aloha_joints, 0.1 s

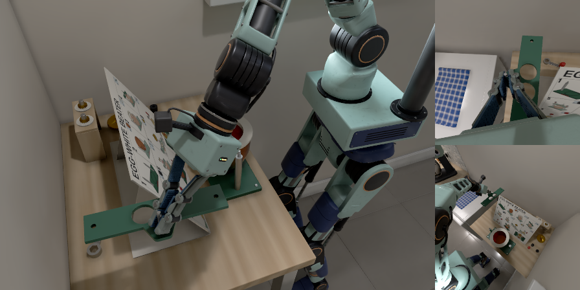R joints -7 30 39 98 125 -30 52, 584 367 263, 54 27 -80, 44 -90 0, 7. Torso joints 422. Base. Camera 574 720 758, -17 -70 -69, -97 24 0
[-0.115, 0.527, 0.687, 1.706, 2.181, -0.524, 0.911, 0.05, 0.422, 0.000, 0.000, 0.000]

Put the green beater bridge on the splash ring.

[-0.116, 0.418, 0.704, 1.703, 2.261, -0.659, 0.975, 0.00, 0.422, 0.000, 0.000, 0.000]
